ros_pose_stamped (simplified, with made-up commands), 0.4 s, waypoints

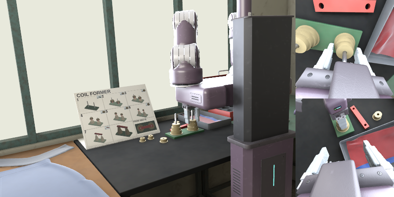R 338 -165 148, 6 68 -73, 99 -11 -2, 93. L 347 -21 67, 1 -1 -100, 8 -100 1, 56. Base. Camera -832 747 460, 90 -39 -18, -41 -91 -7
right_pose: {position: {x: 0.3385, y: -0.1649, z: 0.1483}, orientation: {x: -0.697, y: -0.617, z: -0.266, w: 0.250}}
right_gripper: {position: 0.0925}
left_pose: {position: {x: 0.3468, y: -0.0208, z: 0.0671}, orientation: {x: 0.999, y: 0.043, z: 0.002, w: 0.004}}
left_gripper: {position: 0.0560}
base: {forward: 0.0000, left: 0.0000, turn_left: 0.000}

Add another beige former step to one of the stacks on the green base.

right_pose: {position: {x: 0.3384, y: -0.1651, z: 0.1484}, orientation: {x: -0.697, y: -0.617, z: -0.266, w: 0.250}}
left_pose: {position: {x: 0.3467, y: -0.0216, z: 0.0703}, orientation: {x: 0.999, y: 0.042, z: 0.003, w: 0.004}}
